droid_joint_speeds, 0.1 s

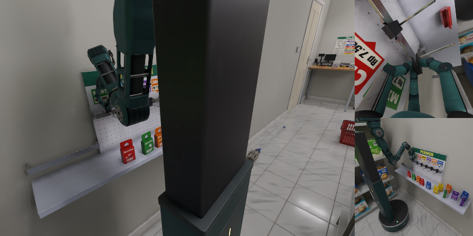R joints 8 11 123 -25 -95 -128, 487 -81 270, 30 11 -95, -43 90 -3, 7, tips 0 -7 151, 19 11 152, -6 4 152. Torso joints 843. Base. Camera -264 277 508, 61 -70 -38, -76 -65 -3

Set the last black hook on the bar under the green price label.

[-0.03, 0.16, -0.27, -0.02, 0.09, 0.07, 1.00, 0.000, 0.000, 0.000, 0.000, 0.000, 0.000, 0.000, 0.000, 0.000, 0.000, 0.000, 0.000, 0.00]
